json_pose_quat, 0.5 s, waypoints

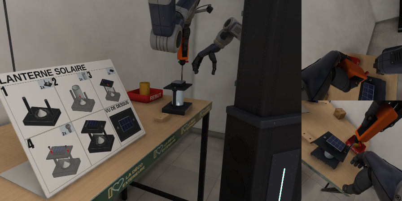R 491 -211 180, -1 0 -100, 67 74 -1, 66, tips 15 6 124, 21 87 125, 4 87 125, -13 88 122, -28 90 109. L 533 -108 290, 0 -2 -100, -100 8 0, 36, tips 15 -20 124, 21 -71 125, 4 -71 125, -12 -65 121, -28 -67 109. Base. Camera -513 434 352, 91 -33 -26, -34 -94 0
{"right": {"position": [0.491, -0.211, 0.180], "rotation": [0.006, -0.358, -0.934, 0.001], "gripper": 0.066, "thumb": [0.015, 0.006, 0.124], "index": [0.021, 0.087, 0.125], "middle": [0.004, 0.087, 0.125], "ring": [-0.013, 0.088, 0.122], "little": [-0.028, 0.090, 0.109]}, "left": {"position": [0.533, -0.108, 0.290], "rotation": [0.004, 0.678, -0.735, 0.007], "gripper": 0.036, "thumb": [0.015, -0.020, 0.124], "index": [0.021, -0.071, 0.125], "middle": [0.004, -0.071, 0.125], "ring": [-0.012, -0.065, 0.121], "little": [-0.028, -0.067, 0.109]}, "base": [0.000, 0.000, 0.000]}

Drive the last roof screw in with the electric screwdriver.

{"right": {"position": [0.491, -0.211, 0.179], "gripper": 0.067, "ring": [-0.012, 0.088, 0.122]}, "left": {"position": [0.532, -0.107, 0.282], "rotation": [0.005, 0.678, -0.735, 0.001], "gripper": 0.021, "thumb": [0.018, -0.053, 0.114], "index": [0.021, -0.052, 0.119], "middle": [0.005, -0.060, 0.121], "little": [-0.027, -0.067, 0.109]}}
